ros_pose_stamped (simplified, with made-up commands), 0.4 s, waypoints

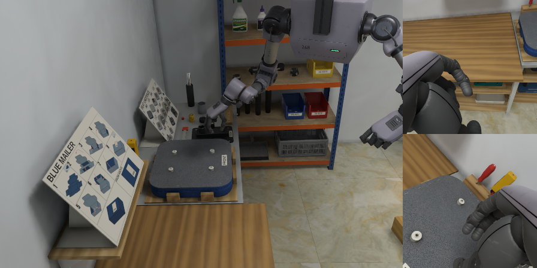R 326 -386 264, 0 0 -100, 73 -69 0, 33, tips 15 23 124, 23 71 125, 5 71 126, -11 40 66, -27 38 59. L 432 303 462, -36 -22 -91, -79 58 17, 20, tips 16 -22 108, 23 -71 110, 5 -43 74, -11 -40 66, -27 -38 60. Base. Camera 1552 403 1143, -69 -50 -52, -54 84 -7
right_pose: {position: {x: 0.3262, y: -0.3861, z: 0.2644}, orientation: {x: 0.919, y: 0.395, z: -0.001, w: 0.002}}
right_gripper: {position: 0.0327}
right_thumb: {thumb_x: 0.0150, thumb_y: 0.0230, thumb_z: 0.1242}
right_index: {index_x: 0.0226, index_y: 0.0705, index_z: 0.1248}
right_middle: {middle_x: 0.0050, middle_y: 0.0709, middle_z: 0.1255}
right_ring: {ring_x: -0.0113, ring_y: 0.0398, ring_z: 0.0657}
right_little: {little_x: -0.0271, little_y: 0.0379, little_z: 0.0594}
left_pose: {position: {x: 0.4324, y: 0.3026, z: 0.4622}, orientation: {x: 0.457, y: -0.863, z: 0.012, w: 0.215}}
left_gripper: {position: 0.0196}
left_thumb: {thumb_x: 0.0156, thumb_y: -0.0223, thumb_z: 0.1083}
left_index: {index_x: 0.0230, index_y: -0.0705, index_z: 0.1098}
left_middle: {middle_x: 0.0050, middle_y: -0.0433, middle_z: 0.0743}
left_ring: {ring_x: -0.0113, ring_y: -0.0399, ring_z: 0.0664}
left_little: {little_x: -0.0270, little_y: -0.0377, little_z: 0.0598}
base: {forward: 0.0000, left: 0.0000, turn_left: 0.000}

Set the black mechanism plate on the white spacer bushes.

right_pose: {position: {x: 0.2998, y: -0.3889, z: 0.2642}, orientation: {x: 0.810, y: 0.587, z: 0.000, w: 0.001}}
right_thumb: {thumb_x: 0.0150, thumb_y: 0.0227, thumb_z: 0.1243}
right_index: {index_x: 0.0223, index_y: 0.0704, index_z: 0.1248}
right_middle: {middle_x: 0.0050, middle_y: 0.0712, middle_z: 0.1251}
right_ring: {ring_x: -0.0114, ring_y: 0.0398, ring_z: 0.0658}
right_little: {little_x: -0.0274, little_y: 0.0378, little_z: 0.0595}
left_pose: {position: {x: 0.4324, y: 0.3025, z: 0.4622}, orientation: {x: 0.457, y: -0.863, z: 0.012, w: 0.215}}
left_gripper: {position: 0.0188}
left_thumb: {thumb_x: 0.0157, thumb_y: -0.0224, thumb_z: 0.1083}
left_index: {index_x: 0.0231, index_y: -0.0698, index_z: 0.1093}
left_middle: {middle_x: 0.0050, middle_y: -0.0433, middle_z: 0.0746}
left_ring: {ring_x: -0.0112, ring_y: -0.0398, ring_z: 0.0658}
left_little: {little_x: -0.0271, little_y: -0.0370, little_z: 0.0592}
base: {forward: -0.0002, left: -0.0002, turn_left: 0.000}
